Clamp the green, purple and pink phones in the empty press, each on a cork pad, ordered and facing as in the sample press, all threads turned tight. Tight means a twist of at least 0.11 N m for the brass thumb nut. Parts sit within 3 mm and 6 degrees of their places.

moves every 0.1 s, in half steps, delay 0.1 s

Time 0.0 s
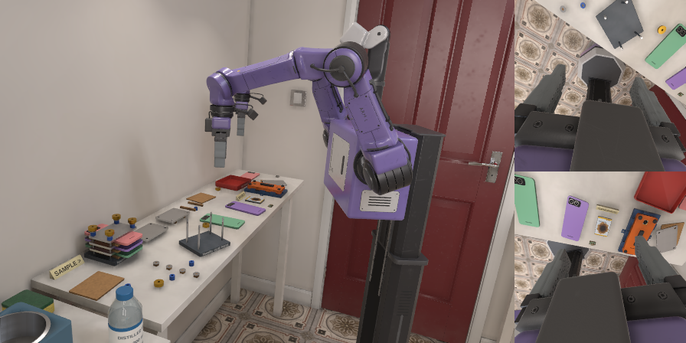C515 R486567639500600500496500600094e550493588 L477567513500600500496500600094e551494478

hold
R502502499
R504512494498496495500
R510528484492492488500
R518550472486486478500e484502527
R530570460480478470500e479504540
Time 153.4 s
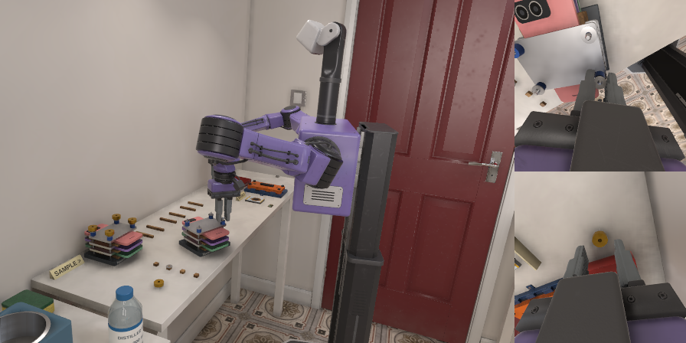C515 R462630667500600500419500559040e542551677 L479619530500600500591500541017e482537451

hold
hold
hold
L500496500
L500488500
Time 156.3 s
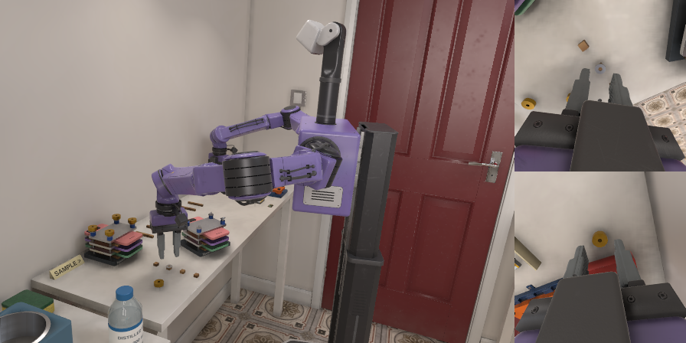C515 R462630667500600500419500559040e542551677 L446631488500600500592500540030e498551427

hold
hold
L501520502
L501538502
L502546499
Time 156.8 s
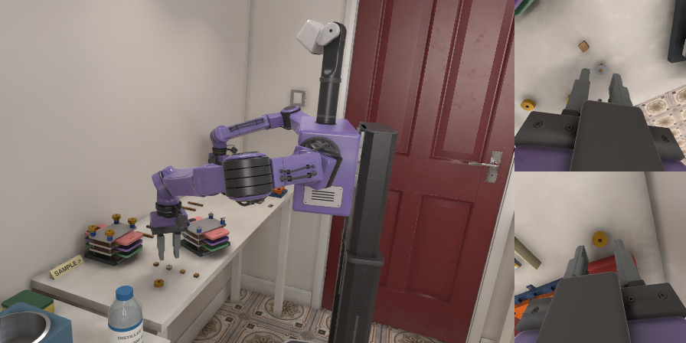C515 R462630667500600500419500559040e542551677 L446632488500600500592500540030e498551427

L502540499
L500524500
hold
hold
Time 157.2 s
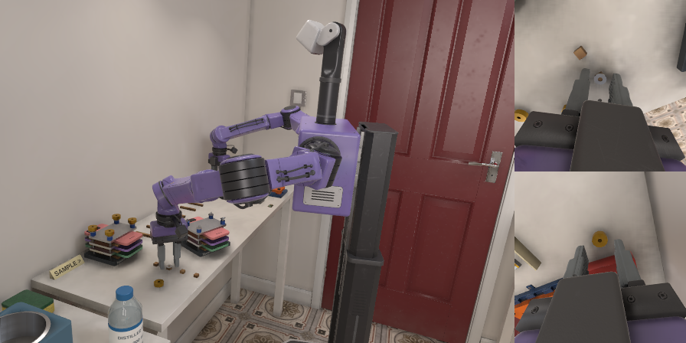C515 R462630667500600500419500559040e542551677 L446639488500600500592500540030e497553428

hold
L500500500500500500484
hold
hold
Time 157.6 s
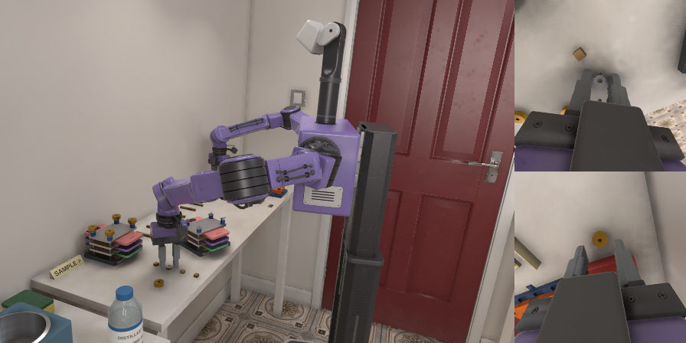C515 R462630667500600500419500559040e542551677 L446639488500600500592500540017e497553428

hold
L500496500
L500478500500500500496
L501456504e508490494
L504428519e507484495
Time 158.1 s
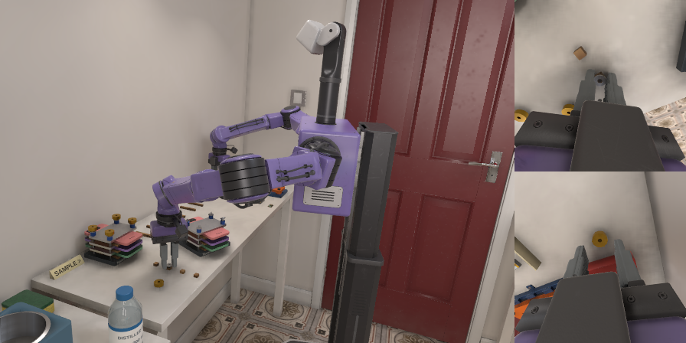C515 R462630667500600500419500559040e542551677 L446637488500600500592500540017e497553428

L507410542
L511408577
L516416605
L518426626
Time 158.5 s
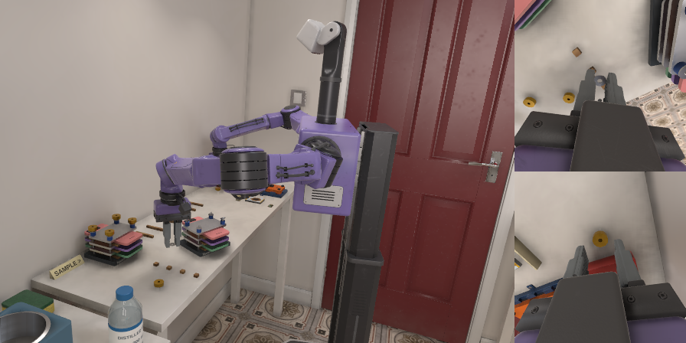C515 R462630667500600500419499559040e542550677 L447623496500600500592500540017e496548429

L520434632e442452581
L519444620e449460578
L517456600e460470569
L511482570
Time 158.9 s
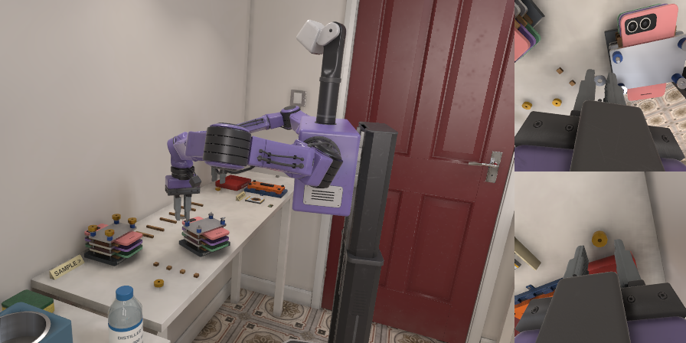C515 R462630667500600500419500559040e542550677 L450612517500600499592500540017e487540442

L508504543
L505514521
hold
hold
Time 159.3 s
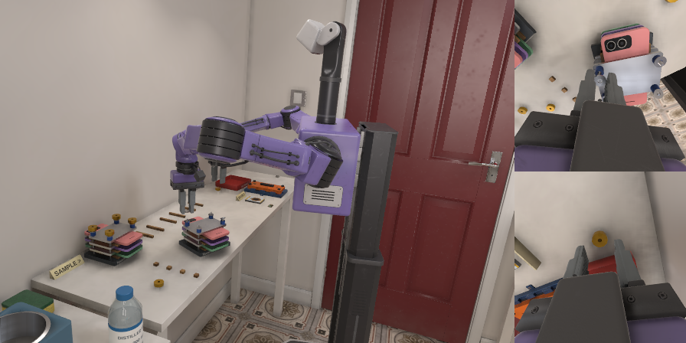C515 R462630667500600500419500559040e542550677 L451612525500600500592500540017e483538449

hold
hold
L503510493
L504520488
L504526488
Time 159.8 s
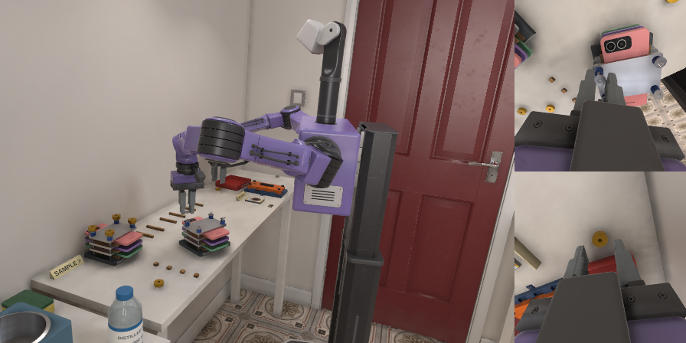C515 R462630667500600500419500559040e542550677 L451613524500600500592500540017e483538449

L503524493
L501520497
L502518499
L500518500
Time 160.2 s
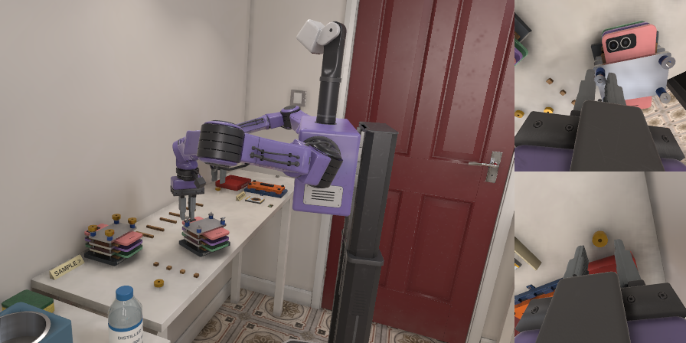C515 R462630667500600500419500559040e542550677 L452616523500600500592500540017e483540448

L500518500
hold
L500506500
hold
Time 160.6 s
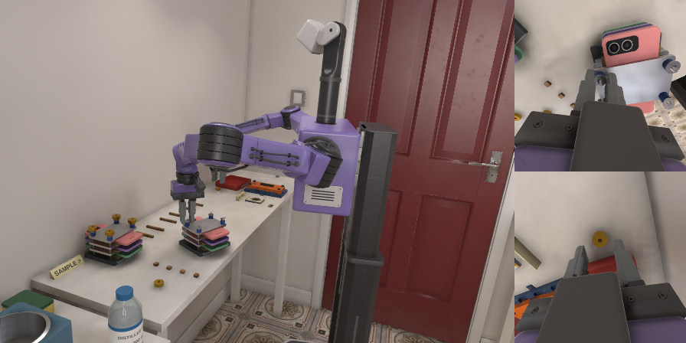C515 R462630667500600500419500559040e542550677 L452619523500600500592500540017e482541448

hold
L500500500500500500510
hold
hold
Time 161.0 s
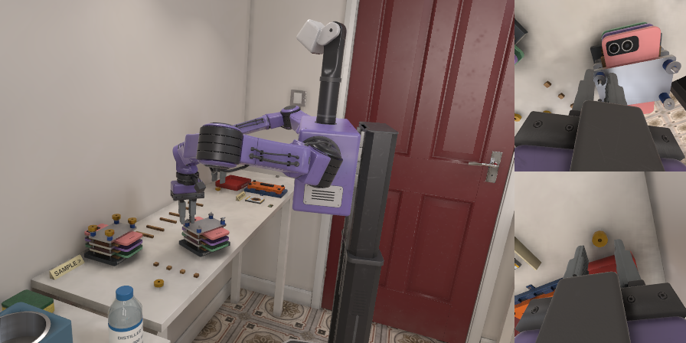C515 R462630667500600500419500559040e542550677 L452620523500600500592500540028e482541448

hold
L500488500
L502468499e505494497
L508454502500492500482
L517454503500480500500
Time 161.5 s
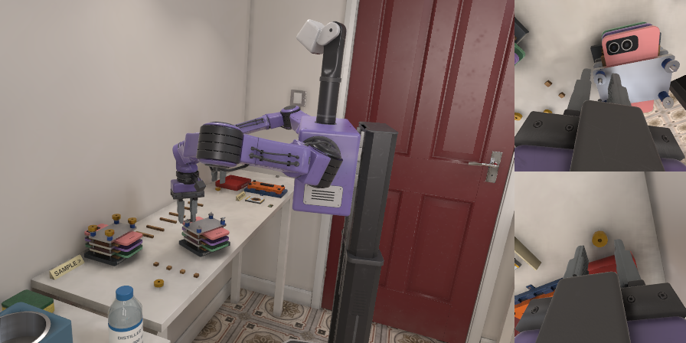C515 R462630667500600500419500559040e542550677 L452618523500600500592500540027e482540448

L534464508500464500500
L552478513500448500500
L573490518500432500500e511464505
L591496523500420500500e510460510
